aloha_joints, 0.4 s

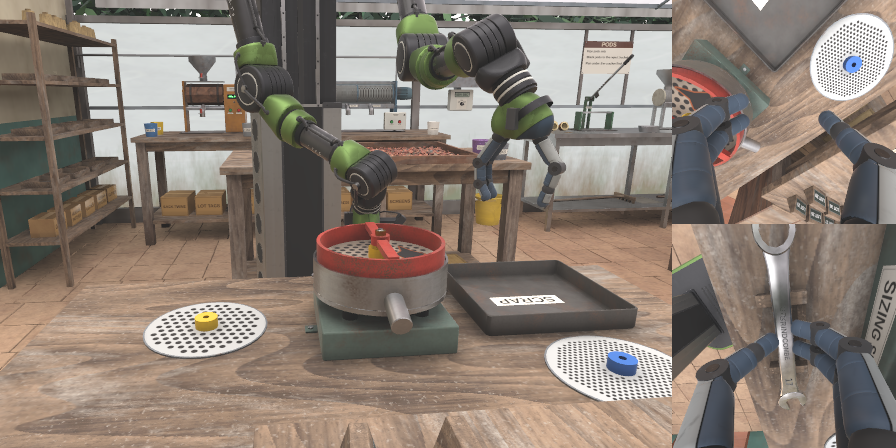R joints -26 11 58 27 -99 40, 385 -16 814, -1 1 -100, 96 -29 -1, 11, tips 0 -14 144, 12 15 146, -12 15 146. L joints -16 33 63 -28 -66 -134, 704 86 1036, 0 0 -100, 91 42 0, 70, tips 0 44 146, 12 -43 146, -12 -43 146. Torso joints 816. Base. Camera 1297 -471 1189, -89 38 -26, 39 92 0
[-0.288, 0.578, 1.092, -0.483, -1.152, -2.344, 0.55, 0.000, 0.044, 0.146, 0.012, -0.043, 0.146, -0.012, -0.043, 0.146, -0.457, 0.193, 1.006, 0.468, -1.732, 0.700, 0.09, 0.000, -0.014, 0.144, 0.012, 0.015, 0.146, -0.012, 0.015, 0.146, 0.816, 0.000, 0.000, 0.000]

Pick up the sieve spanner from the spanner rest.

[-0.288, 0.577, 1.092, -0.483, -1.152, -2.343, 0.56, 0.000, 0.045, 0.146, 0.012, -0.043, 0.146, -0.012, -0.043, 0.146, -0.457, 0.152, 1.100, 0.462, -1.757, 0.687, 0.00, 0.000, 0.009, 0.133, 0.012, -0.006, 0.138, -0.012, -0.006, 0.138, 0.816, 0.000, 0.000, 0.000]
